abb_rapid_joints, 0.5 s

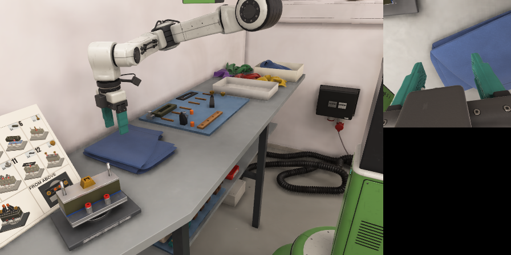R joints 8 77 -97 119 75 -91 34, 665 325 1028, -1 -1 -100, 97 -23 0, 71. Torso joints 552. Base. Camera 36 898 1397, 47 -77 -42, -86 -51 -3
MoveAbsJ [8.3,76.6,-97.4,118.8,75.3,-90.6,34.4], vmax, fine, tool0;
g_MoveTo 71.1;
Set_torso [551.6];
Set_base [0.0,0.0,0.0];

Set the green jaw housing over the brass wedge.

MoveAbsJ [27.7,77.8,-102.2,125.9,73.3,-87.8,19.8], vmax, fine, tool0;
Set_base [0.1,-0.1,0.0];
